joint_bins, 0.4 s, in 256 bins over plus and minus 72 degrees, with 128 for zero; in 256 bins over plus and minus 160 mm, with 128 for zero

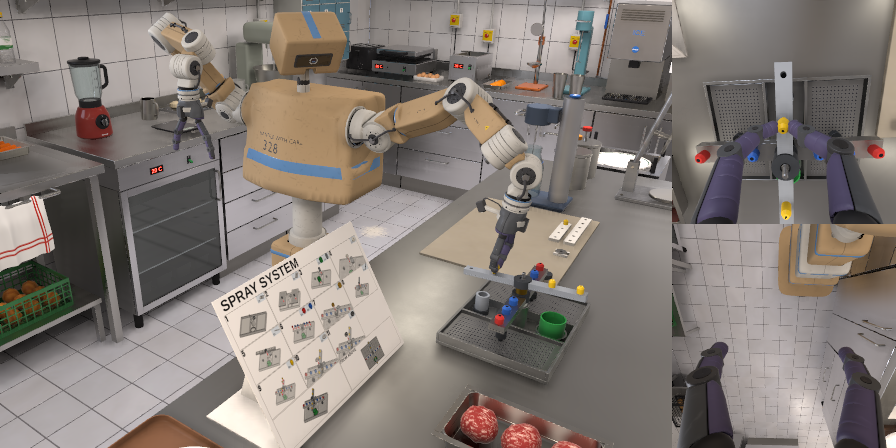R joints 150 27 -110 119 -71 49 92, 288 -192 289, 0 0 -100, 0 100 0, 126, tips 0 -74 146, 0 74 147. L joints -13 120 -34 65 -56 55 72, 199 702 148, 3 -14 -99, -100 2 -3, 8, tips 0 12 146, 0 -13 146. Torso joints 550. Base. Camera 1410 1066 774, -76 -51 -40, -56 83 1

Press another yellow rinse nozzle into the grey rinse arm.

128 128 128 128 128 128 128 255 128 128 128 128 128 128 127 128 128 126 129 128 128 0 128 128 128 128 128 128 128 128 128 128
